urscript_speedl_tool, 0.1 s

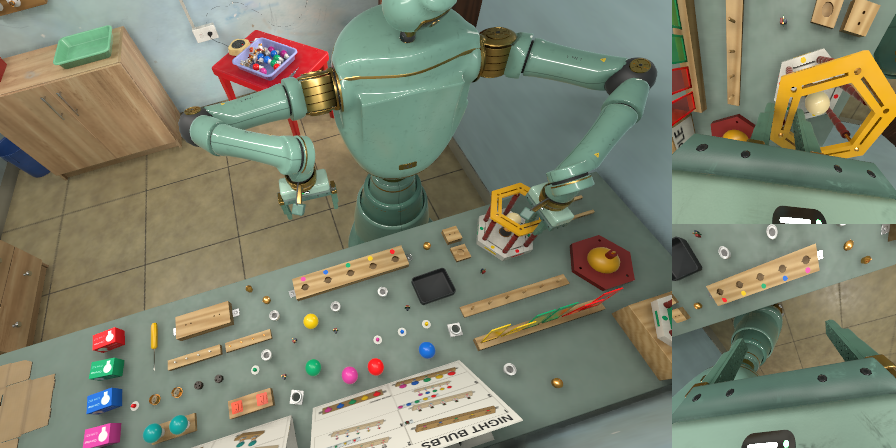R -146 733 479, 0 100 1, -98 0 -20, 110. L 445 870 469, 0 100 0, -27 0 96, 27. Base. Camera 1042, -10 86 50, 99 11 0

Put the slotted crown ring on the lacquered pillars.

speedl(in_tool([0.000, 0.000, 0.000, 0.00, 0.00, 0.00]), a=5) # right
rq_move(0) # right
speedl(in_tool([0.001, -0.001, 0.064, 0.00, 0.00, 0.00]), a=5) # left
rq_move(254) # left
set_base([0.000, 0.000, 0.00])
